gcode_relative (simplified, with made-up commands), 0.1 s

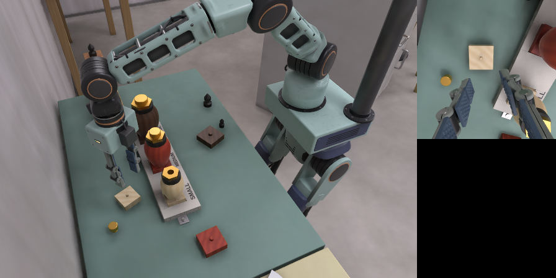R 616 85 1034, -1 0 -100, -81 -59 1, 43. Base. Camera 633 652 1673, -28 -65 -70, -92 40 0

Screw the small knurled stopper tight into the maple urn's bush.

G91 G1 X10.7 Y8.8 Z-6.8 A0.1 B0.0 C10.1 S43.4
